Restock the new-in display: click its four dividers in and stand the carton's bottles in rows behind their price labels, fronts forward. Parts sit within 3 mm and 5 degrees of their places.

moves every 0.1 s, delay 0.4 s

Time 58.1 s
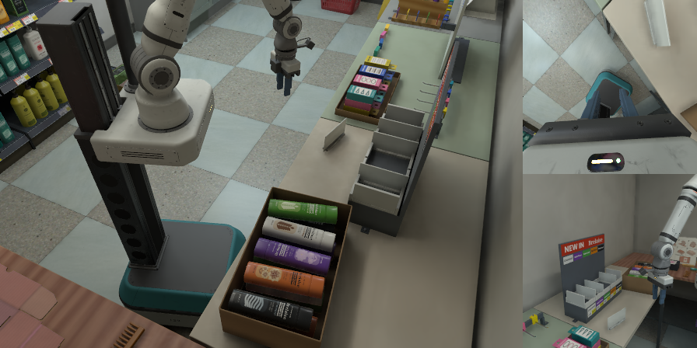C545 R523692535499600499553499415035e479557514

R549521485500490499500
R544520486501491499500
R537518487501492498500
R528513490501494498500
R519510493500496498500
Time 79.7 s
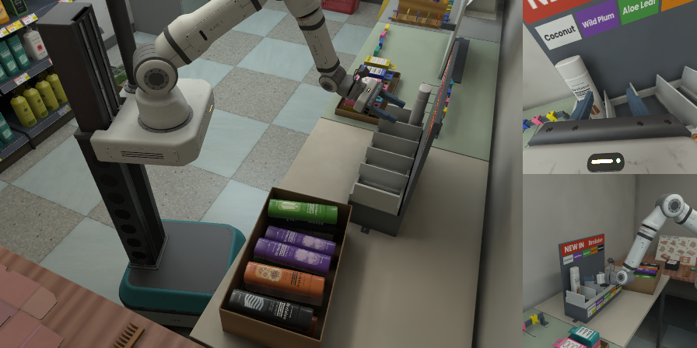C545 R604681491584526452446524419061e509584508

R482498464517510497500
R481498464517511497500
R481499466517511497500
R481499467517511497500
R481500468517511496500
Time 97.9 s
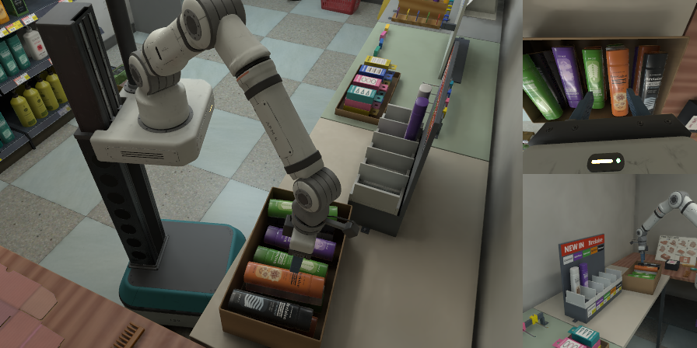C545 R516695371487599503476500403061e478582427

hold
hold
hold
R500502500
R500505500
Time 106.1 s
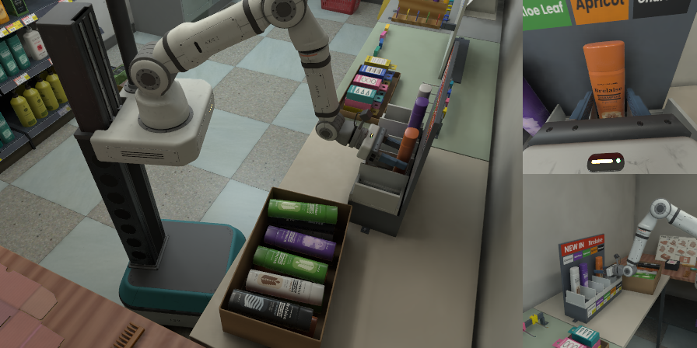C545 R601687449589518458457500410061e513591479

R488497505
R479495510
R472495512500500501500
R469494510501500504500
R469495505503500508500
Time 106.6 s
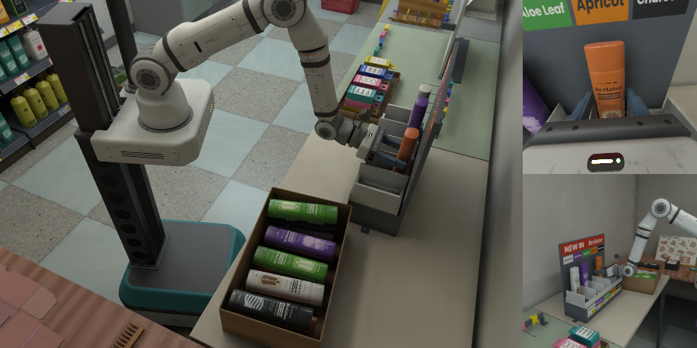C545 R599686450589518458458500409061e513589480

R475497496504500512500
R480500490505499516500
R482503485506499518500
R482504484506499519500
R481505484506498519500
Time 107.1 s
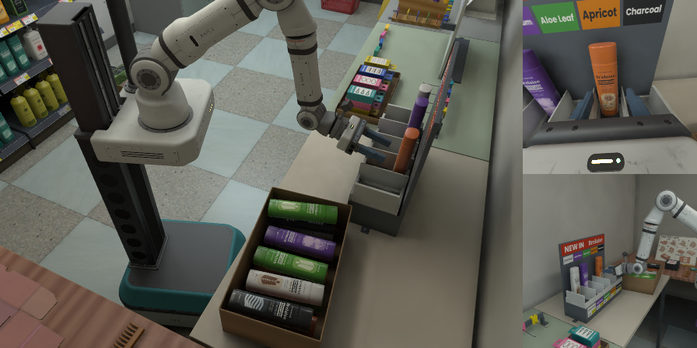C545 R584684453587528459458499409061e506579481

R481505485507498519500
R479506484507498519500
R478506485507498518500
R476506485506497518500
R475506485507497519500
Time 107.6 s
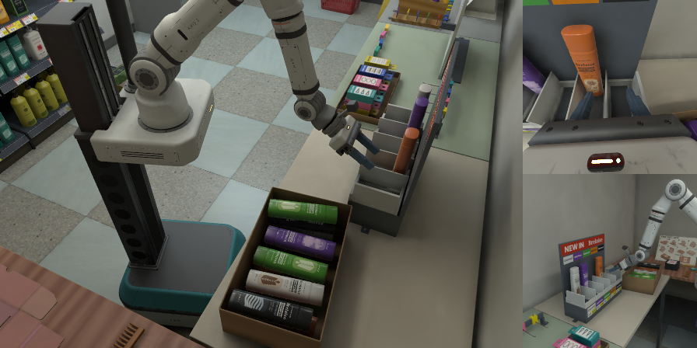C545 R575686445574558466462495408061e494567475

R474505486507496519500
R473505486507496518500
R472504485508496518500
R471504485508496518500
R470503485509496518500
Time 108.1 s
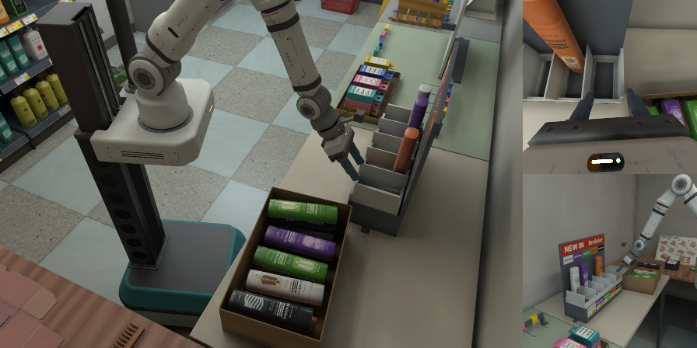C545 R563689437552583477468494405061e486562468

R469503486509496518500
R468502485509496517500
R468502485509496517500
R468501484510496517500
R468502485510496517500
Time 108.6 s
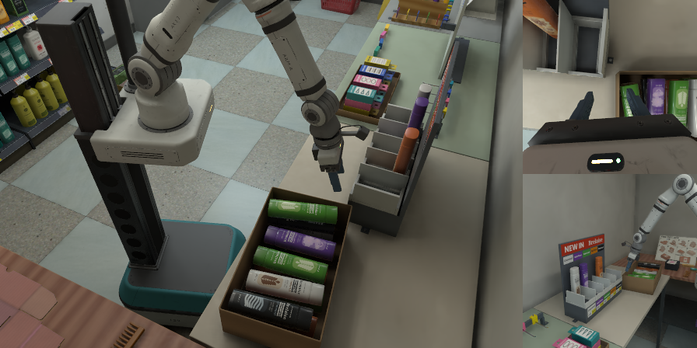C545 R548691430524597493477499403061e483562461

R470505486509496515500
R474508488508496513500
R481510491506497509500
R489510494503499506500
R495506497501500503500
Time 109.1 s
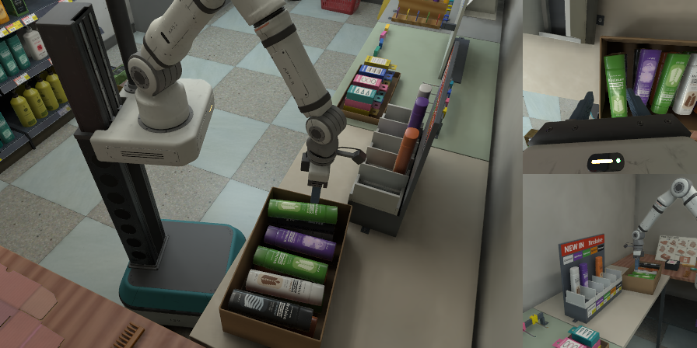C545 R531692422495599510483509402061e483566452

hold
R500501500
hold
hold
hold
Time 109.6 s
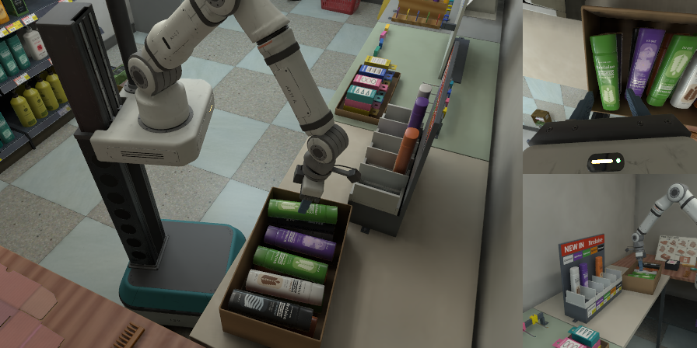C545 R526696419485598516484513402061e485570447

R500502501
R500505502
R500510504
R500513505
R500515505500499500500
R500515504
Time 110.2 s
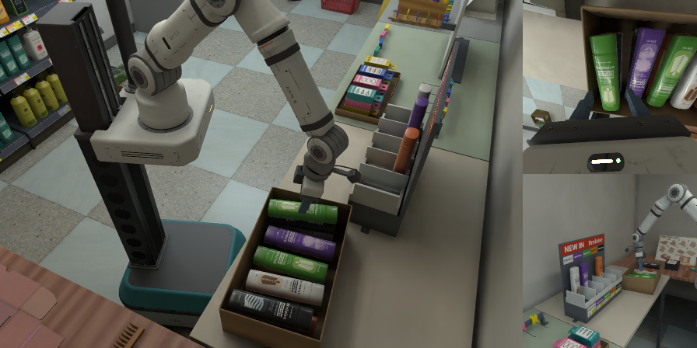C545 R526697419485598516484513402061e485571447

R500513502
R500511500
R500510500
R500510500
R500510500
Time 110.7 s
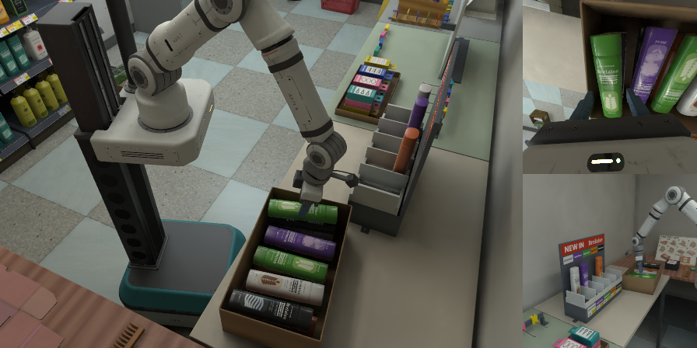C545 R526704421485598516485513402061e489574446

R500510500
R500509500
R500507500
R500504500
R500503500500500500484
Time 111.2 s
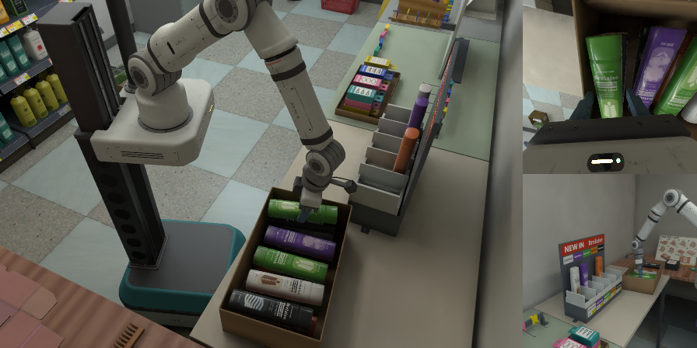C545 R526709421485598516485513402061e491578445

R500502500
hold
hold
hold
hold
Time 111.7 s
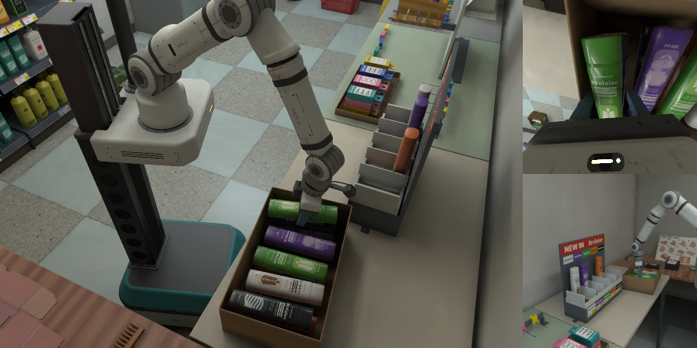C545 R526712421485598516485513402061e492579444

R500498500
R500494499500500500493
R501484497
R503475496500500499500
R507466497499501498500
R512463501497501496500
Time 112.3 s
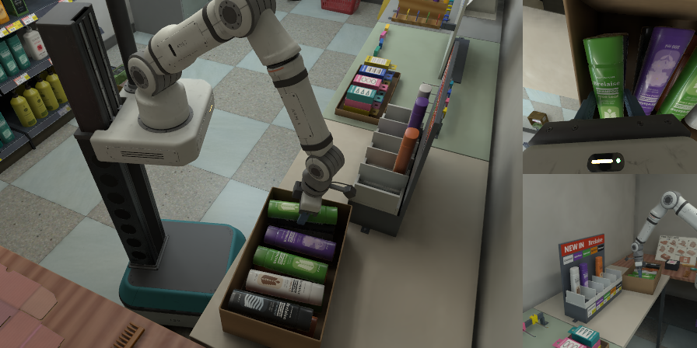C545 R526712421485598516485513402050e492579444

R518467509495501493500
R523474516494502490500
R528483523492503487500
R530490528491503484500
R530494531491503483500
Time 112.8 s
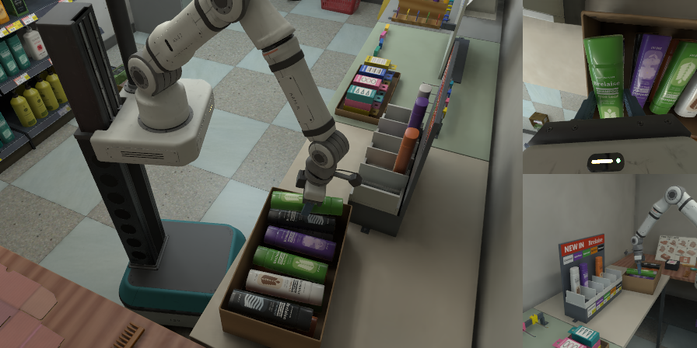C545 R530698420489599513484511402049e486569450

R529495530491503482500
R529496529491503482500
R527496529492503481500
R526495530493502481500
R524495528493502481500
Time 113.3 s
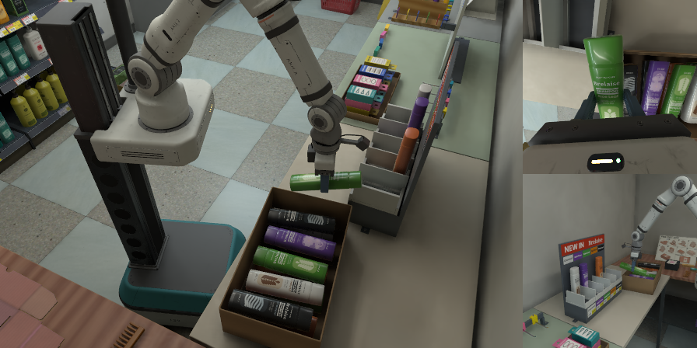C545 R545691434515599498481501402049e483561463

R523494528493502481500
R523493528494502481500
R521492528495502481500
R519492527495501481500
R518491526495501480500
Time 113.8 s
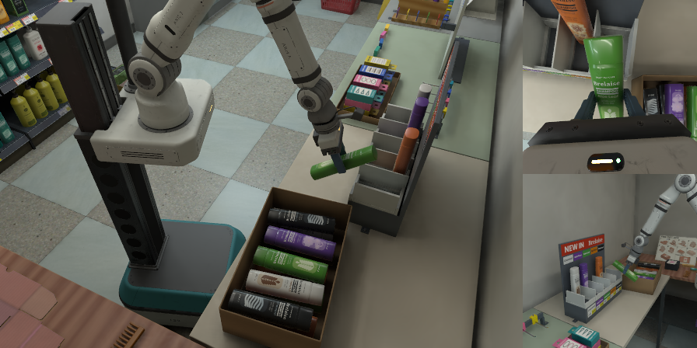C545 R558690448546587484476495403049e485560474

R517491526495501480500
R515491526495500480500
R514490525495500480500
R512490525495500480500
R512491524496500481500
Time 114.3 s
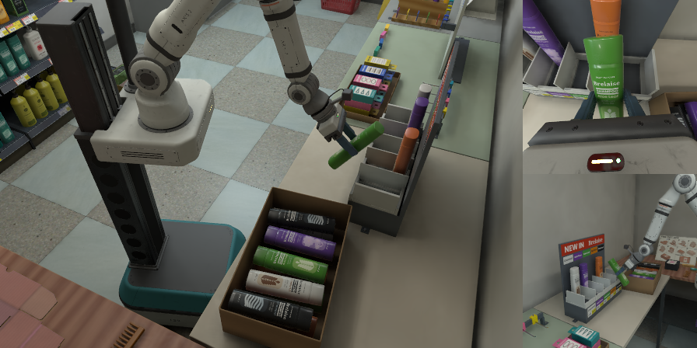C545 R568686463572565475471495404049e491563483

R511492522496499482500
R509493519496499483500
R506495515497500487500
R504496510498500491500
R503497505499500495500
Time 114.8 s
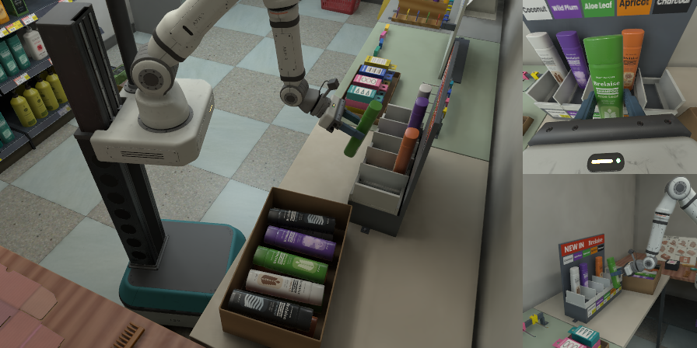C545 R575681476589535472470498405049e501572493

hold
hold
hold
hold
hold
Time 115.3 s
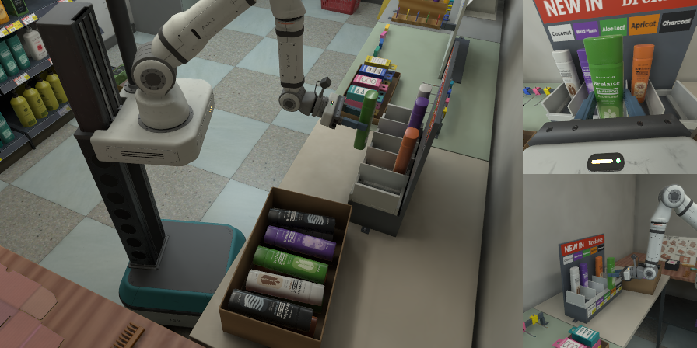C545 R578680481594518471471500404049e506578498

R505499498
R511499495
R522500489
R530501486
R534501484
R534503484
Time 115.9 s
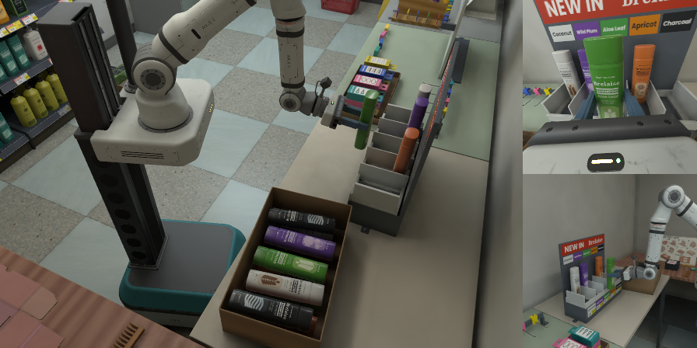C545 R579680481594518471471500404049e506578497

R531505485
R527507487
R524508488
R522509489
R518509491
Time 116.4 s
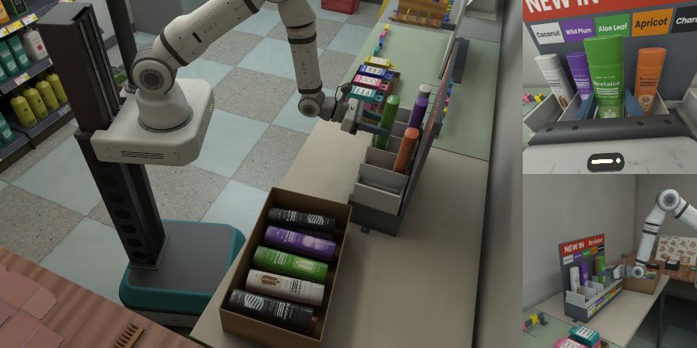C545 R595681474594518471470500404049e510584491

R513509494
R506508497
R502507499
R500505500
R500503500500500500511
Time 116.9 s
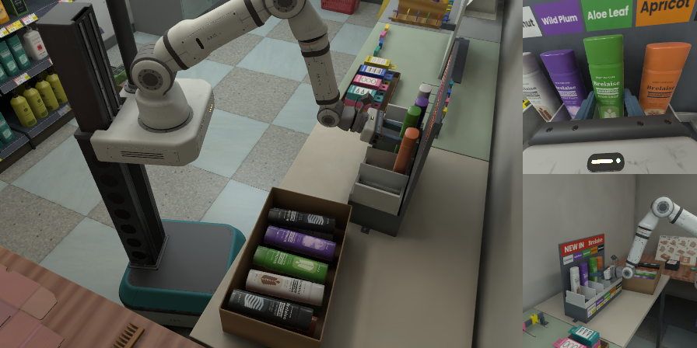C545 R607686468594518471470500404049e514591487

hold
hold
hold
hold
hold
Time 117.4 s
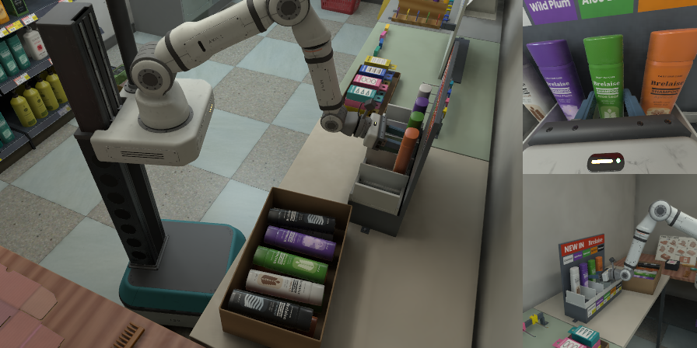C545 R608688468594518471471500404053e516593487

hold
hold
hold
hold
hold
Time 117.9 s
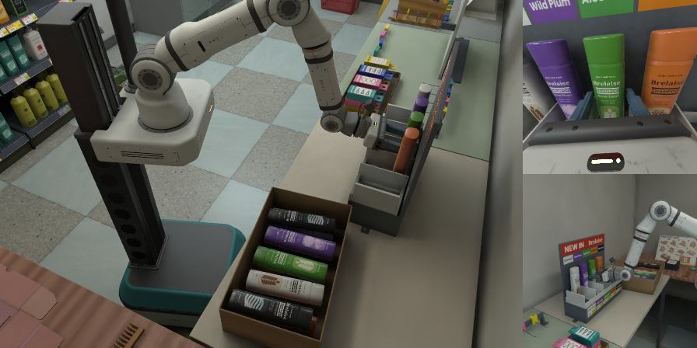C545 R608689468594518471471500404060e516593487

hold
hold
R495499502
R488498504
R477495507
